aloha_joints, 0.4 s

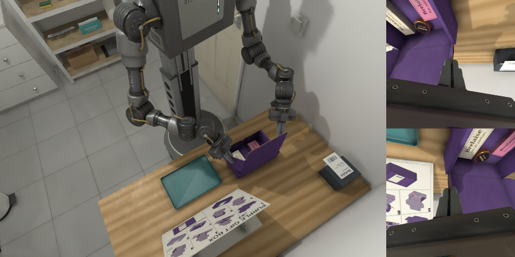R joints 8 21 -28 102 -21 -56 37, 533 -170 899, 62 21 -75, -34 94 -2, 2. L joints 15 3 -9 86 -44 -54 15, 582 98 900, 51 -41 -75, 65 76 2, 2. Torso joints 914. Base. Camera 778 -505 1851, -44 27 -86, 61 79 -6
[0.260, 0.061, -0.157, 1.501, -0.767, -0.934, 0.267, 0.02, 0.139, 0.363, -0.485, 1.783, -0.367, -0.981, 0.641, 0.02, 0.914, 0.000, 0.000, 0.000]

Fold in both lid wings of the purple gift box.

[0.075, 0.042, -0.391, 1.624, -0.054, -0.812, 0.049, 0.00, 0.102, 0.274, -0.842, 1.748, 0.655, -0.915, 0.200, 0.00, 0.914, 0.000, 0.000, 0.000]
